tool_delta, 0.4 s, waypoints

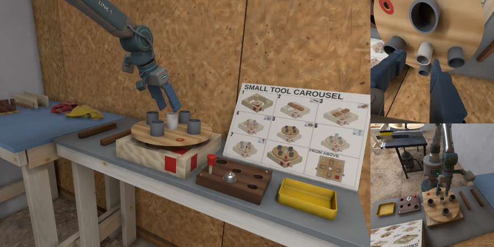R -73 178 819, 30 88 36, -77 1 63, 57. Camera 1182, 1 28 96, 100 -4 0

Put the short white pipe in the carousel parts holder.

R502497564
